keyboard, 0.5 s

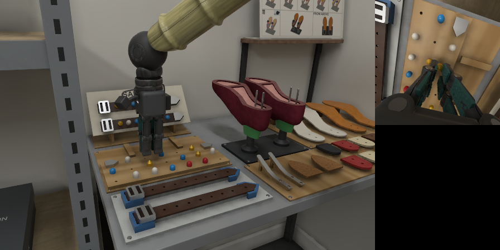R -87 284 612, 0 100 0, -42 0 91, 12. Camera 325, 1 35 94, 100 -2 0

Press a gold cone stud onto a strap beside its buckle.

> d33 r4 s105 x12
